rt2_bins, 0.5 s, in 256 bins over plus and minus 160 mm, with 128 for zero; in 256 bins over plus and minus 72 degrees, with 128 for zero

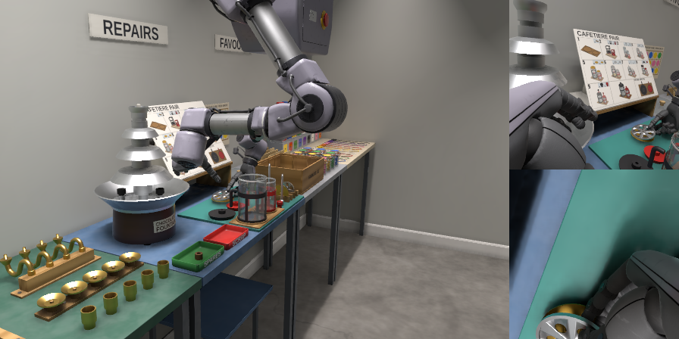R 369 -361 41, 25 89 -39, -5 -39 -92, 2, tips 15 36 124, 21 55 125, 5 53 124, -12 43 56, -28 40 51. L 200 82 241, -6 -73 -68, -92 31 -25, 96, tips 15 11 123, 26 -103 125, 5 -104 125, -16 -104 122, -40 -101 104. Base. Camera -425 1047 513, 42 -88 -23, -90 -44 1

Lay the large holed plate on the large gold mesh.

0 127 124 129 119 131 129 246 128 130 128 128 128 128 128 130 128 128 128 128 128 128 128 128 128 128 128 128 128 0 128 128 128 128 128 128 128 128 128 128 128 128 128 128 128 128 128 128
